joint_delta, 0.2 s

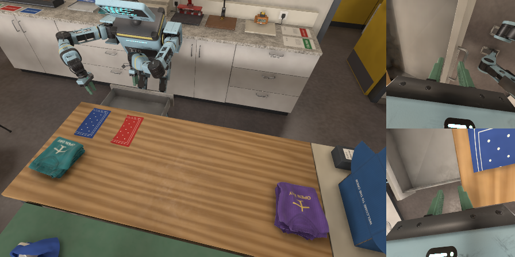R joints 121 48 -98 96 100 -74 -43, 539 -221 892, 0 23 -97, 100 0 0, 34. L joints 108 -1 -107 128 60 -98 42, 279 -16 809, 32 5 -95, -95 1 -32, 34. Torso joints 386. Base. Camera 1590 691 1865, -66 -11 -74, -20 98 4

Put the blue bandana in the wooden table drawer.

R496486499482497500496500 L511543545452548557402500 B500500500
